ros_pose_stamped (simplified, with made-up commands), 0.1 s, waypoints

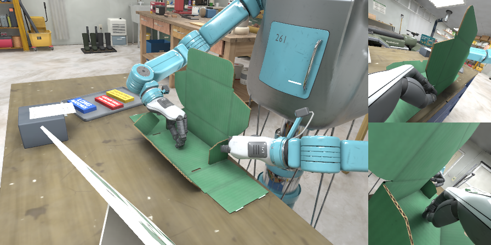R 465 -24 15, -11 33 -94, -22 91 35, 0, tips 13 50 121, 21 46 124, 4 48 123. L 374 89 55, -31 -81 -50, -93 36 0, 0, tips 13 -39 123, 21 -46 124, 4 -48 124. Base. Camera 777 515 404, -45 -76 -46, -87 48 6
right_pose: {position: {x: 0.4654, y: -0.0244, z: 0.0147}, orientation: {x: 0.118, y: -0.977, z: -0.173, w: 0.038}}
right_gripper: {position: 0.0000}
right_thumb: {thumb_x: 0.0132, thumb_y: 0.0497, thumb_z: 0.1205}
right_index: {index_x: 0.0211, index_y: 0.0464, index_z: 0.1237}
right_middle: {middle_x: 0.0037, middle_y: 0.0478, middle_z: 0.1225}
left_pose: {position: {x: 0.3739, y: 0.0889, z: 0.0550}, orientation: {x: 0.490, y: -0.714, z: 0.285, w: 0.412}}
left_gripper: {position: 0.0000}
left_thumb: {thumb_x: 0.0129, thumb_y: -0.0389, thumb_z: 0.1229}
left_index: {index_x: 0.0212, index_y: -0.0457, index_z: 0.1241}
left_middle: {middle_x: 0.0045, middle_y: -0.0479, middle_z: 0.1236}
base: {forward: 0.0000, left: 0.0000, turn_left: 0.000}

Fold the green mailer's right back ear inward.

right_pose: {position: {x: 0.4623, y: -0.0235, z: 0.0058}, orientation: {x: 0.115, y: -0.978, z: -0.171, w: 0.044}}
right_thumb: {thumb_x: 0.0181, thumb_y: 0.0702, thumb_z: 0.1100}
right_index: {index_x: 0.0195, index_y: 0.0318, index_z: 0.1158}
right_middle: {middle_x: 0.0043, middle_y: 0.0409, middle_z: 0.1202}
left_pose: {position: {x: 0.3652, y: 0.0663, z: 0.0416}, orientation: {x: 0.427, y: -0.753, z: 0.248, w: 0.434}}
left_thumb: {thumb_x: 0.0142, thumb_y: -0.0423, thumb_z: 0.1221}
left_index: {index_x: 0.0213, index_y: -0.0477, index_z: 0.1245}
left_middle: {middle_x: 0.0030, middle_y: -0.0502, middle_z: 0.1248}
base: {forward: -0.0004, left: -0.0001, turn_left: 0.000}
